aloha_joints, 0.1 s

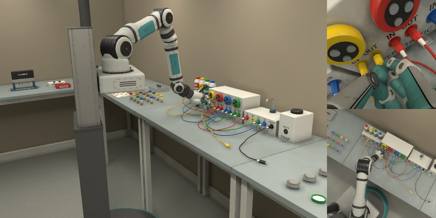R joints -36 63 104 38 -46 164, 641 284 55, 83 5 -55, -54 -16 -83, 17, tips 0 30 93, 10 3 147, -2 -7 133, 7 -11 111, -10 5 145. Torso joints 767. Base. Camera -125 -1476 578, 25 93 -27, 96 -27 -3
[-0.626, 1.098, 1.821, 0.663, -0.801, 2.857, 0.11, 0.000, 0.030, 0.093, 0.010, 0.003, 0.147, -0.002, -0.007, 0.133, 0.007, -0.011, 0.111, -0.010, 0.005, 0.145, 0.767, 0.000, 0.000, 0.000]

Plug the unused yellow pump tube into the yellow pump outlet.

[-0.624, 1.124, 1.795, 0.644, -0.851, 2.877, 0.14, 0.000, 0.028, 0.100, 0.010, -0.006, 0.148, -0.002, -0.007, 0.132, 0.012, -0.017, 0.093, -0.012, -0.004, 0.148, 0.767, 0.000, 0.000, 0.000]
